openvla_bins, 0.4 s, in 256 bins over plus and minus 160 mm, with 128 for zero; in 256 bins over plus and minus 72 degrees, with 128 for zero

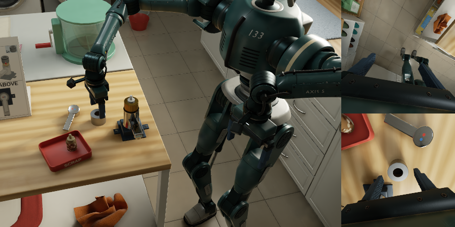R -274 -19 1445, -6 75 66, -50 -60 62, 77. L 200 96 1027, -7 75 66, -56 -57 59, 110. Base. Camera 1023, 7 -75 -66

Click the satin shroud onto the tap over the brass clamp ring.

126 150 147 128 128 128 178 128 128 128 128 128 128 255 128 128 128
